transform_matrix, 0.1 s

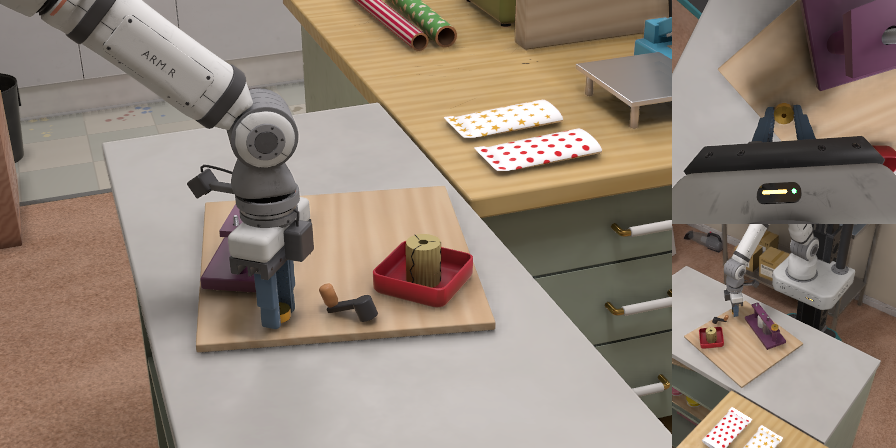R 546 -64 28, 1 -1 -100, 67 74 0, 27. Camera 299 -1129 708, 26 85 -47, 95 -31 -4
matrix: -0.741 0.672 0.011 0.546 0.672 0.741 -0.008 -0.064 -0.013 0.002 -1.000 0.028; gripper: 0.027

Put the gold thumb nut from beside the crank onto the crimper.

matrix: -0.764 0.646 0.011 0.546 0.646 0.764 -0.007 -0.064 -0.013 0.002 -1.000 0.035; gripper: 0.024
